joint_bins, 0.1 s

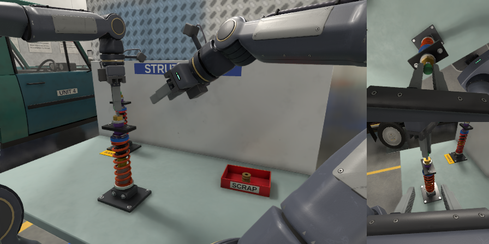R joints 48 22 92 106 -6 39 -35, 403 23 371, 26 81 -53, 95 -31 0, 52. L joints -3 18 16 74 -24 94 -29, 464 210 325, 0 0 -100, -73 -69 0, 18. Torso joints 410. Base. Camera -92 -199 455, 91 32 -27, 33 -95 -1

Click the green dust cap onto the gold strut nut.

128 128 128 128 128 128 128 120 128 128 128 130 128 126 128 0 128 128 128 128
